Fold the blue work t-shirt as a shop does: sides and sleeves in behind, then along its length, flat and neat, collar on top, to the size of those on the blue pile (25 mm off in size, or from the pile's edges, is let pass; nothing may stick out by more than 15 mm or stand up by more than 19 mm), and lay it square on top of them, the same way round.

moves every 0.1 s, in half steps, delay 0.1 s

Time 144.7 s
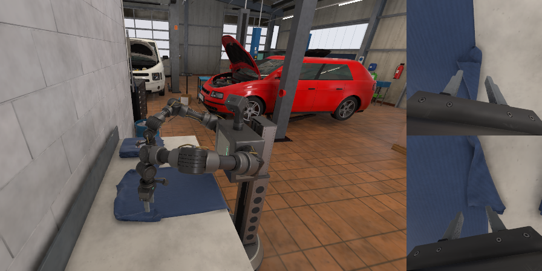C523 R418680538500600500467500594051e448593589 L440679436500600500497500400051e493593408

R504518498500518500500 L504518498499484498500
R502510499500512500500 L502510499499490498500
hold
hold
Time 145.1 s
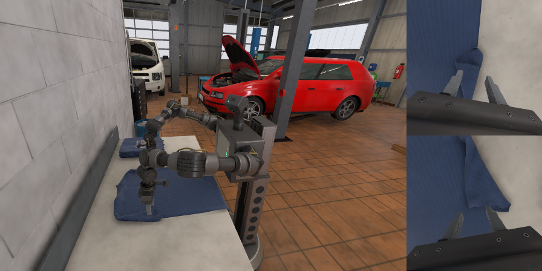C523 R418683538500600500479500598051e447595589 L441683435501600500507500400051e492595408

hold
R499504498500500500497 L497506499501498502497
R498510496500500500493 L493512499501496502494
R497522495 L488522497498492501500
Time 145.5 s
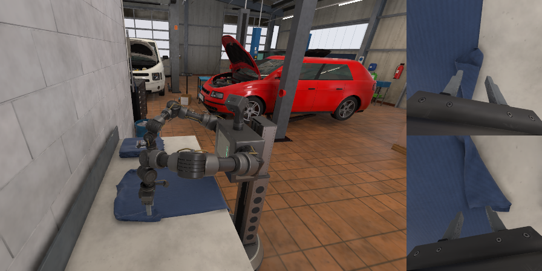C523 R418683538500600500479500598050e447596589 L441683435501600500509500400051e492596408

R495530494500500500496 L483530497498490501496
R495536494 L484536499501490502500
R496536495 L488536499501492502500
R498534496 L493532499501494502500
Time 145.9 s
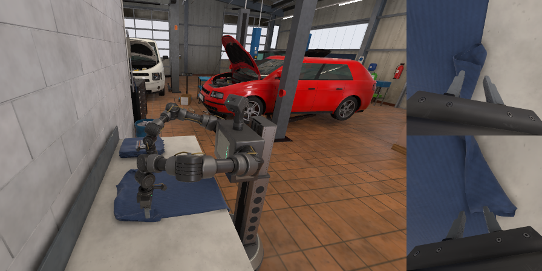C523 R417691536500600500479500598040e445601587 L437690435500600500516500401042e490601409

R500530500 L497528499
R500526500 L500522500
R501520502 L500516500
R500512500 L500510500
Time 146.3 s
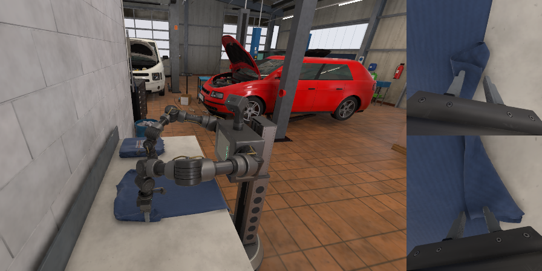C523 R417696536500600500479500598040e444604587 L437695434500600500517500401042e489605408

R500506500
R500504500
hold
L500500500
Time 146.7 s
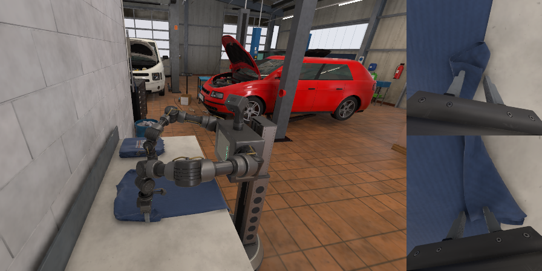C523 R417697536500600500479500598040e444605587 L437696434499600500517500401042e489605408

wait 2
R500500500503498501500 L499500503499500498497
R500500500503498501493 L499502503499502498500
R499500503 L500502504499502498491
R499500507500500500486 L500502504500500500487e498494505
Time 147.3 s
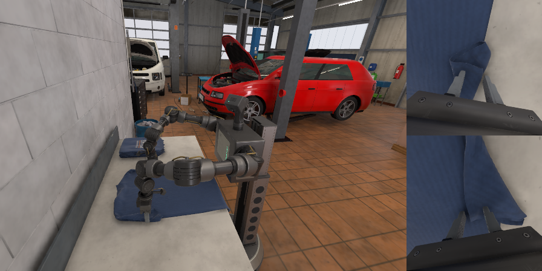C523 R417697536500600501478499597040e444605586 L437696435500600500516500401034e488605409

R500500509 L499498507
R500500509500500500490 L499498507500500500490
R499500507500500500490 L497498508500500500490
R499500507500500500496 L498500505500500500496
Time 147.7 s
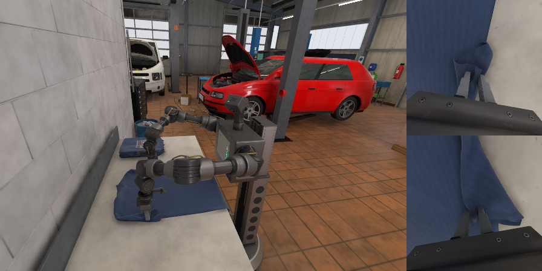C523 R417697538500600501478499598016e444605587 L437696436500600500516500401016e488604410

R499500507 L498500505
R499500507500500500494 L499498507500500500494
R497500508500500500494 L500498509500500500494
R497500508 L499500507
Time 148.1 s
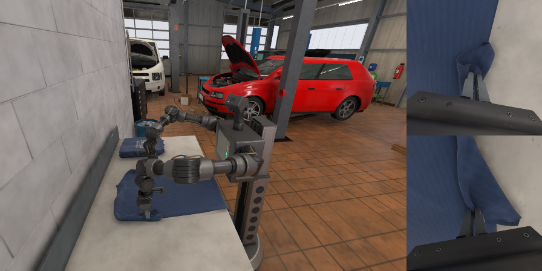C523 R416697539500600501478499598004e444605588 L436696437500600500516500401004e487604411

hold
R501500502 L499500503
hold
L500500500
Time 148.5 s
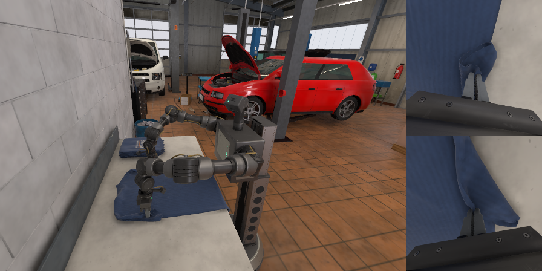C523 R416697540500600501478499598003e444605589 L436696438500600500516500401004e487604412

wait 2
R500498500
R498496501 L502498499500502500500
R499490503499498498500 L503494496
R498482505497494499500 L501488493500506500500
R495474507496490500500 L501482488500508500500
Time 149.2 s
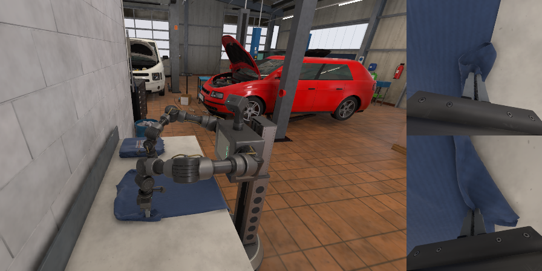C523 R416696540500600501477499597003e444604589 L436696438500600500515500401004e487604412

R492470511496488500500 L502478486500512500500
R489468514496486497495 L503478483500514500500
R488472517496484497500 L501480479500514500500
R486476518495482498500 L499484476501516502500
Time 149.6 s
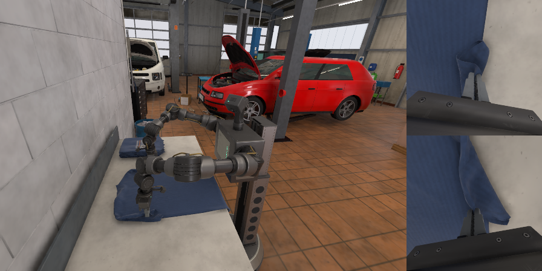C523 R414690543501600498468503595003e446600593 L437691435500600500506500400004e489601410

R486478520496482500500 L498486472500520500500
R483478524497480499500e506480513 L498488468500522500500
R480480528496478497500e507480510 L495490467498522501500
R479484530496478497500 L494492465498522501500
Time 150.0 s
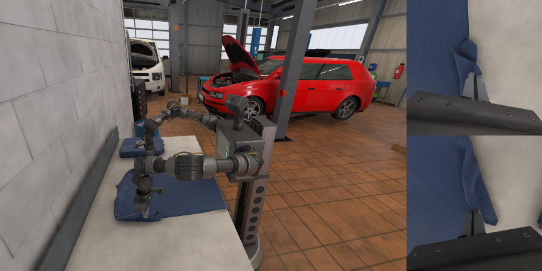C523 R411685547503600495456505589003e447596596 L436688429500600500493500400004e491599408

R480488532497478499500 L493494463500522500500
R479490530497478499500 L492494466500522500500
R479496530496480497500 L493498468500522500500
R479498530496480497500 L492500470500520500500
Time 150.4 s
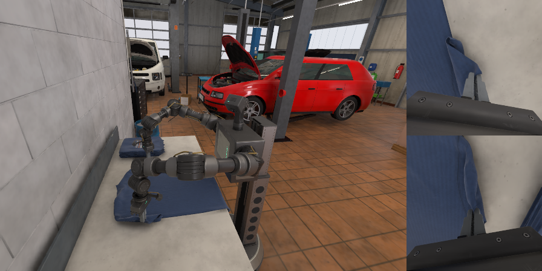C523 R407683553505600494444508582003e448595598 L435687422500600500479500402004e492598407

R479504530496478497500 L493502472500518500500
R480508528496478497500 L492506475498518501500
R480514528496478497500e493522499 L492510475498518501500
R480516528496480497500 L493514477500518500500e495516498
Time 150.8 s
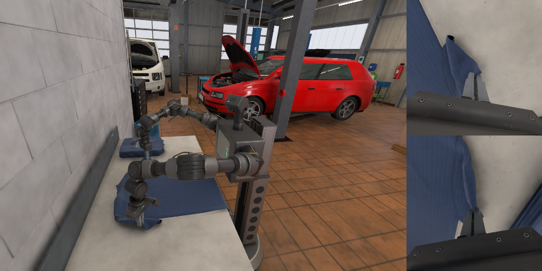C523 R402684559508599492431512572003e447597598 L433688416499600500464499407004e492599407

R480520528496480497500 L492516479500516500500
R480520528498480496500e491526487 L493516481500516500500
R483522524498480496500e491532487 L493516481500516500500
R484522521496484497500 L492516484500514500500
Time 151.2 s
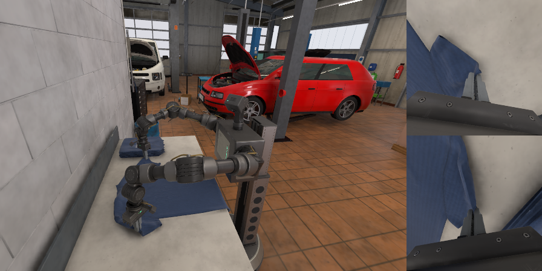C523 R398688565512599491422515561003e445603597 L432691412500600500453500412004e491602407

R486524520498486496500 L494518487500510500500e495524498
R487526520498488496500 L497518488500508500500e493524499
R489526514498488496500 L497518488500506500500e496522497
R490524512499490498500 L496516491498506501500e495514503
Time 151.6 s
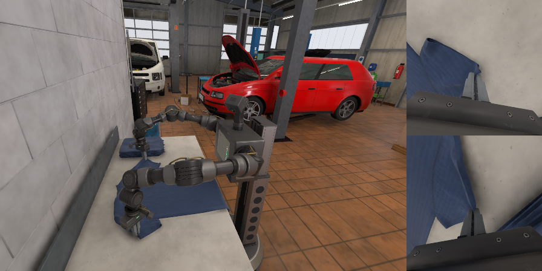C523 R395693569516598491417518553003e444607593 L430695409500600500447500415004e489606407

R494520510 L498512496
R496512506500496500500 L499508498500502500500
hold
hold
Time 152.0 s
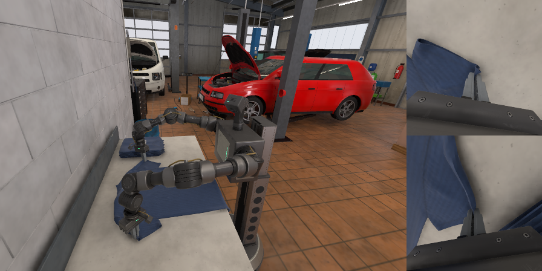C523 R394697570517598491415519549003e443610591 L430697408500600500445500416004e489607407

hold
hold
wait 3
R498500501
hold
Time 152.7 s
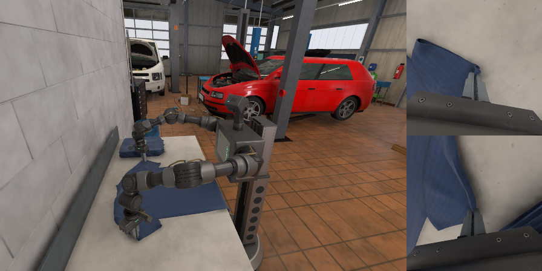C523 R394697570517598491415519549003e443610591 L430697408500600500445500416004e489607407

hold
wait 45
R500500500499500498510 L500500500500502500505
R498500501497500499506 L499500498
R498502501498500501512 L498500496500500500511
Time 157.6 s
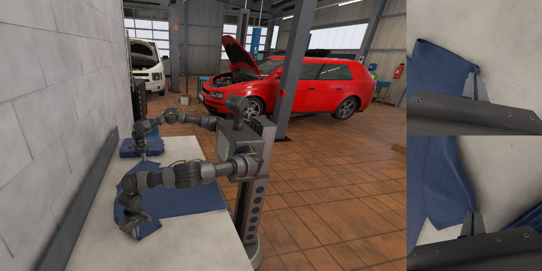C523 R394697570517598491415520549005e443610590 L430697408500600500444500417008e489607407

R495500503 L496500497
R495498503500500500513 L496500495500500500507
R493498504 L495500494
R491500504500500500508 L496500493500500500508
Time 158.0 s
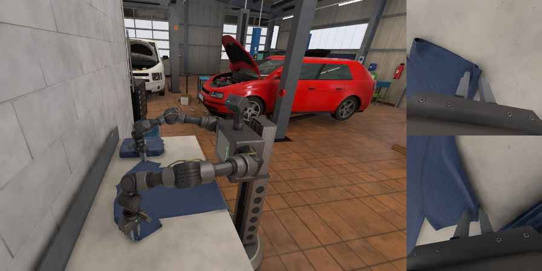C523 R393697571517598490415520549022e443611589 L429697407500600500445500417022e488608408

R491498504 L497498495
R492498506501500502504 L496498493500500500504
R488496508503500505500 L494496492
R485494510508500512505 L494492492500500500505
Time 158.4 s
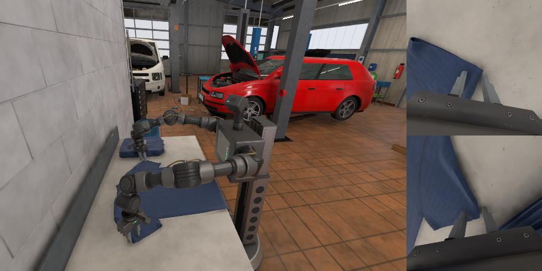C523 R391697572516598490415519549034e443611588 L428697406500600500445500417034e488608409

R480488510510500515500e501490515 L493486490
R481484511510500515505e502488517 L493482490500500500505
R483482511510500515500e503488519 L496478491
R487478509507500514500e505478524 L497476495
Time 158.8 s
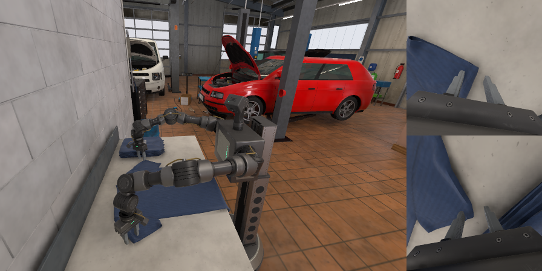C523 R388694574507600496413509549044e443610590 L427695404500600500445500417044e487607410

R495470503505496511500 L499468498500506500500
R503462496503492505500 L503462501500510500500
R512452488501488502500 L505450506500514500500
R518442482500488500503 L510442511500514500503
